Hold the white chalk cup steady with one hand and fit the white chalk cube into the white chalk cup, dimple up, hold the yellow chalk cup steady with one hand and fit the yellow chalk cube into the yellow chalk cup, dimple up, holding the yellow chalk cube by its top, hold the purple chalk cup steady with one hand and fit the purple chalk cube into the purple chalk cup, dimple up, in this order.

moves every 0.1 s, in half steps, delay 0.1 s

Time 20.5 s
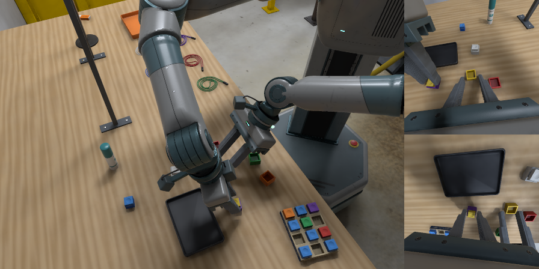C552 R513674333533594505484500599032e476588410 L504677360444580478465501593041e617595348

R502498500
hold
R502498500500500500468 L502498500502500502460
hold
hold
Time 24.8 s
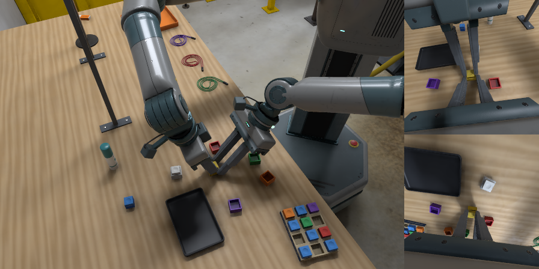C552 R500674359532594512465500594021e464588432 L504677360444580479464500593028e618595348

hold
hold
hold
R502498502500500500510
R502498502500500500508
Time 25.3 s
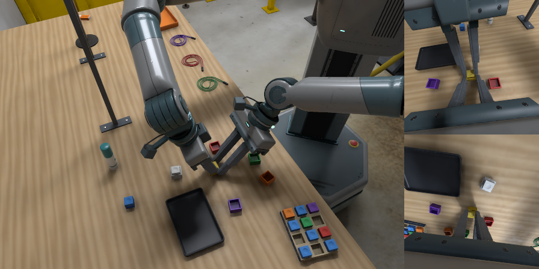C552 R500674359532594512465500593031e464588432 L504677361444580479465500593028e618595348

R502496500 L502498500500500500516
R500488500
R498476498e504484496 L504496502
R496464496500502500500e505482494 L512486505
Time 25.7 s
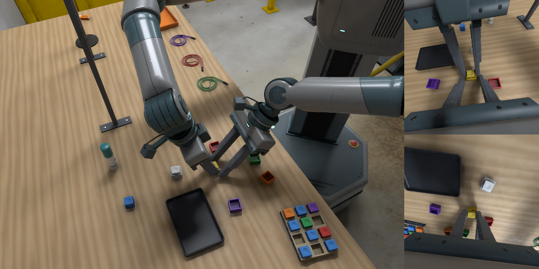C552 R500673359532594512465500593029e464588432 L504677360444580479465500593044e618595348

R495456489500502498503 L521472508
R501462472503506492500 L531458511
R507474454503510486504 L539450510
R514490441506512483500 L561456492500502496497e547460477
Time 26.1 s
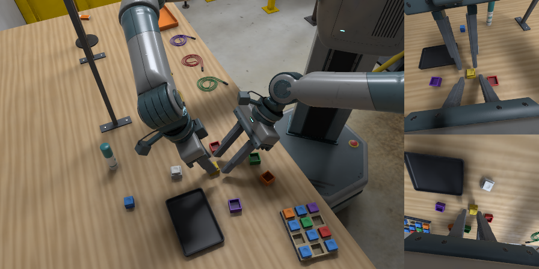C552 R500667355535593512467500594035e465586430 L508672362444580479464500593044e621591346

R515498433506514481500 L584466469503506490500e570454467
R517500431504514480500 L602476447505508487500e584456463
R517502431504516478505 L614484434506508483500e595460462
R517502433504516480500 L617488426506508483500e596470464
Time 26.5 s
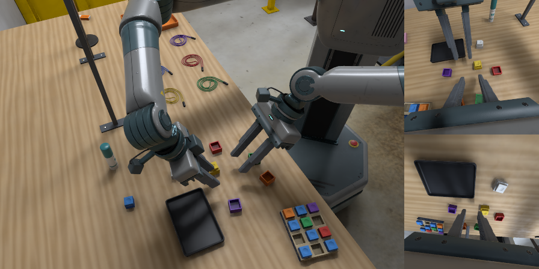C552 R502667345546588512474500597040e470590420 L522668355448584482468500595041e633584341

R517502435504514480500 L619490424506510481496e600474466
R516502445502512484500 L619492422506510481500e600480470
R513502455501510486500 L619492424506510481500e595482476
R510500467501508490500 L619492424506508481500
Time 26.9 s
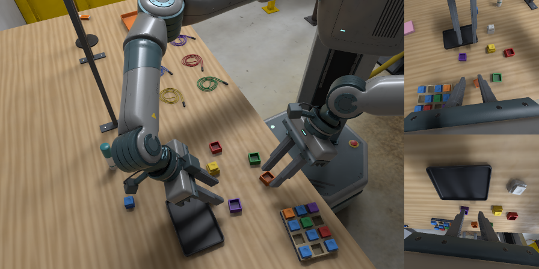C552 R504668335556582511481500598040e475595412 L541667343456589487473500596037e649580336

R506500479501506492503 L615490426506508481497
R506498485 L601492436504508484500
R505498488 L582492448503506486500
R505498492500502498500 L558494464501504490500
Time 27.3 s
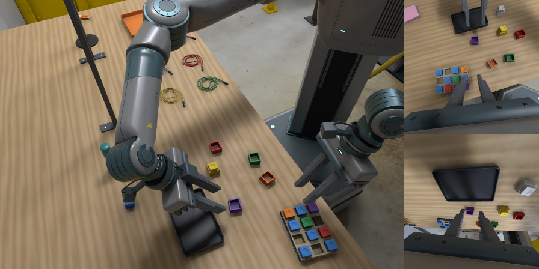C552 R505668332559580510484500599043e477597408 L557666332464593491477500597034e663579334

L539496476
L521498488500502496500
R502498502
hold
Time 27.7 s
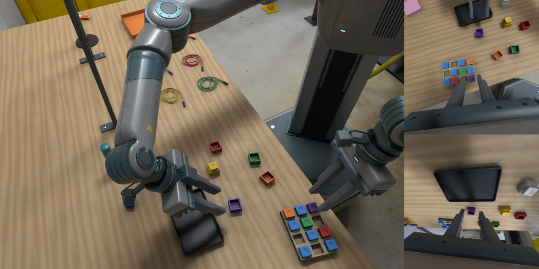C552 R505668331559580510484500599043e478597408 L561665329466594492478500598034e666579333

hold
hold
R516514504 L504512502
R530530505 L504528502
R537542508 L504540504
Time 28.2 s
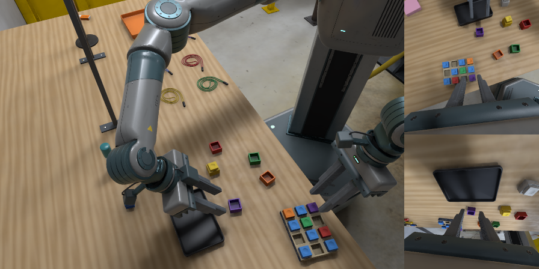C552 R506670331559580510484500599043e477598408 L562667329467594492478500598034e666580333

R536542506 L504540502e488524497
R528532505498500500500 L504532502500502500500
R521522506 L504522502
L502512502
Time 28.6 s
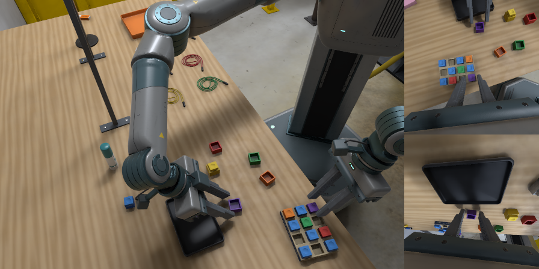C552 R511676332560580509484500599043e477601409 L562673329467594493479500598034e665582333

R508504503 L502506500500500500500
hold
hold
hold
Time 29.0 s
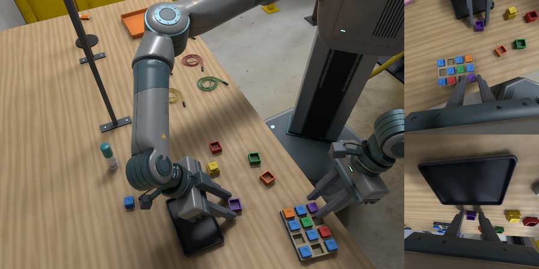C552 R511677332560580509484500599043e477601409 L562674329467594493479500598034e665583333

R502498502500500500460 L502498502500500500466
R502498502500500500460
R502498502500500500465
hold
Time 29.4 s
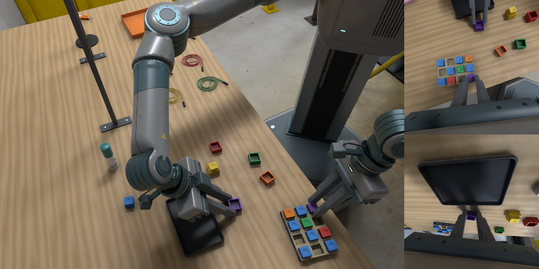C552 R511677332560580509484500599028e477601409 L562674329467594493479500598021e665583333

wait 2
L502478502
L500458502
L479440504
L451438507500502500500
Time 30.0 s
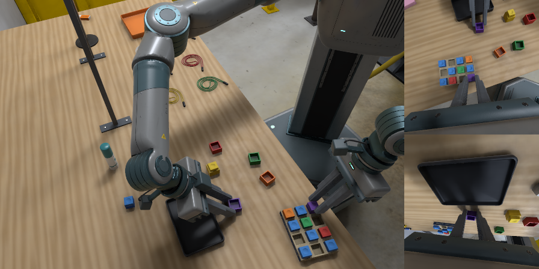C552 R511677332560580509484500599028e477601409 L561669329467594493479500598021e665581333

L415454509
L386474512500504500500
L370490512500504500500e374520527
L362496513498506502500e366528534
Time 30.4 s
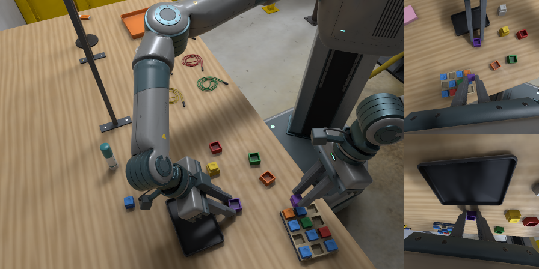C552 R511677332560580509484500599028e477601409 L545664330468594494481500598021e650580336

L360498513498506502500e363528544
L364500514
L380504513498504502500
L404506512
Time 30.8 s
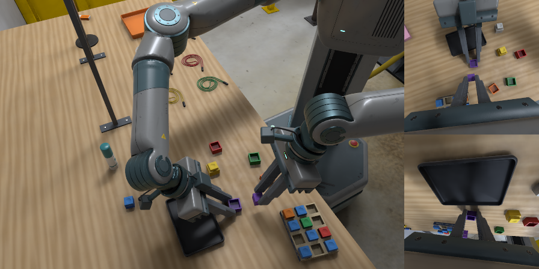C552 R511677332560580509484501599028e477601409 L523664332468594495484500599021e629584343

L439512508
L472514503
L490510501
hold
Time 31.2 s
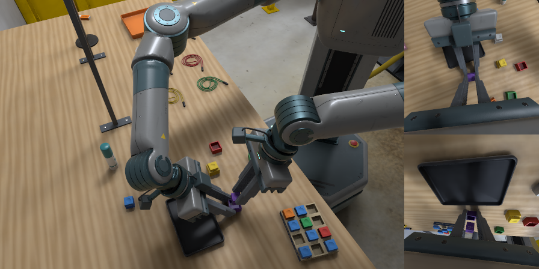C552 R511677332560580509484500599028e477601409 L516667333467594494484500599021e622588346

hold
hold
hold
L504502502
L502506502
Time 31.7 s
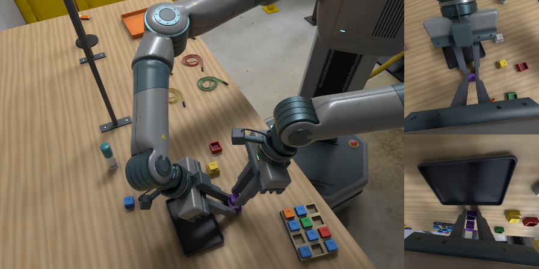C552 R511677332560580509484500599028e477601409 L515667333467594494484500599021e621588346

L502510502
L500512502
L502512502
L502512500
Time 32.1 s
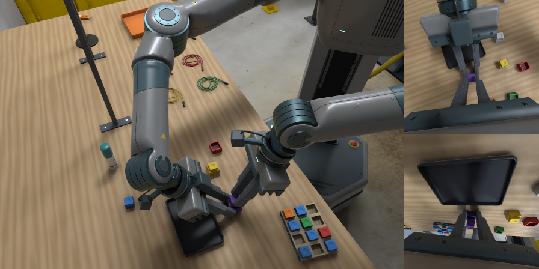C552 R511677332560580509484500599028e477601409 L515669333467594494484500599021e621589346

L502510500
L502510500
L502510502
L502514502
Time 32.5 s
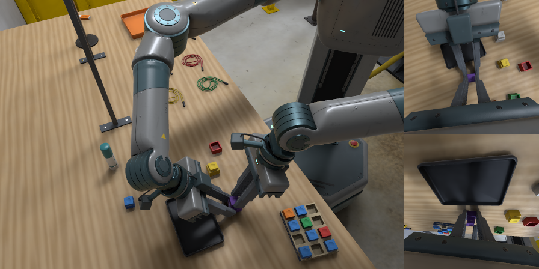C552 R511677332560580509484501599028e477601409 L515670333466594494484500599021e621590346

L502518502
L502522502
R502498500 L502498500500500500500
hold
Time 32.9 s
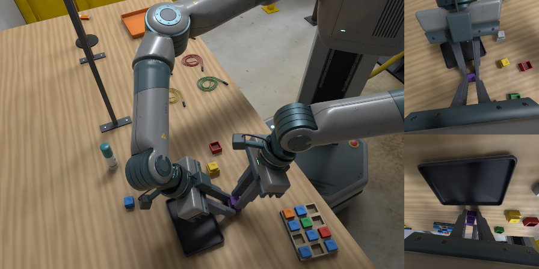C552 R511677332560580509485501599028e477602409 L515671333466594494484500599021e622591346

hold
hold
hold
L502496504
L502498504
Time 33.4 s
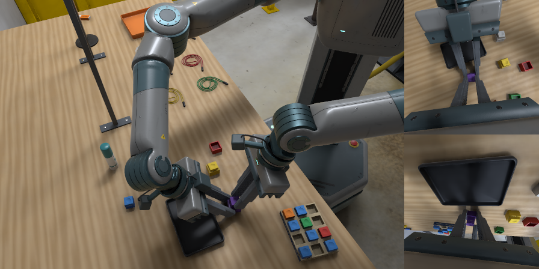C552 R511677332560580509484500599028e477602409 L515671333466594494484500599021e621590346

L502502502
L502508502
L502512502
L502516502
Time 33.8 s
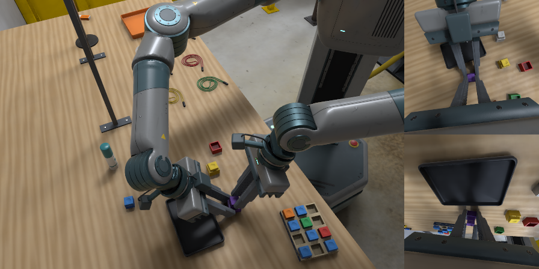C552 R511677332560580509484501599028e477602409 L515671333466594494484501599021e621590346

L504520502
R502498500 L502498500500500500500
L502498500500500498500
hold
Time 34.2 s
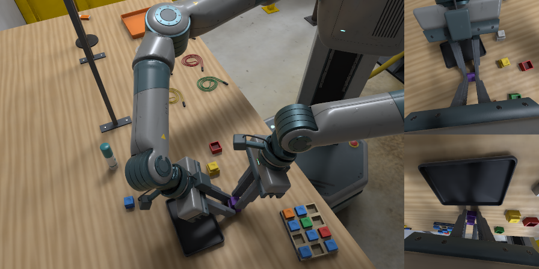C552 R511677332560580509484500599028e477602408 L515672333466594494484501599021e621591346

hold
hold
R504498502
hold
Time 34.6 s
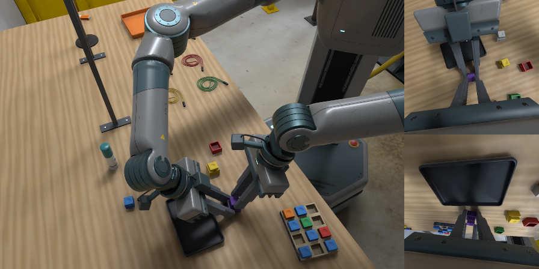C552 R511677332560580509484500599028e477602409 L515671333466594494484501599021e621591346

L502500502500502500500
L504504502
L504508502
L502514502
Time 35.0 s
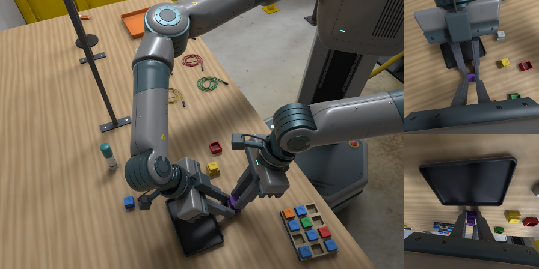C552 R511677332560580509484500599028e477602409 L515671333466594494485501599021e621591346

L502514502
L502510502
L502506502500500500500
hold
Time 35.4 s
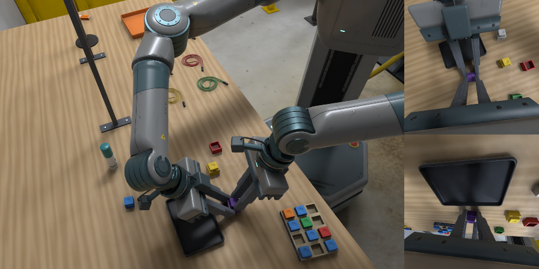C552 R511677332560580509485501599028e477601409 L515673333466594494485501599021e621592346

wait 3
L502506502
L502508502
hold
hold
L502498500500500500500
hold
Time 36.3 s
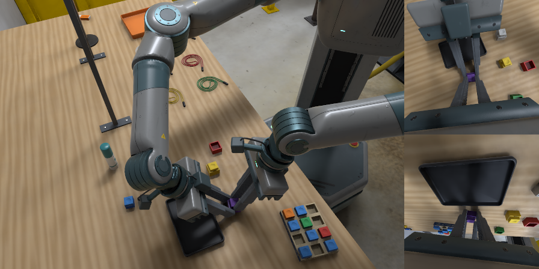C552 R511677332560580509485501599028e477602409 L515674333466594494484501599021e621592346

hold
hold
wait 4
L504498502500500500510
L504498502500500500508
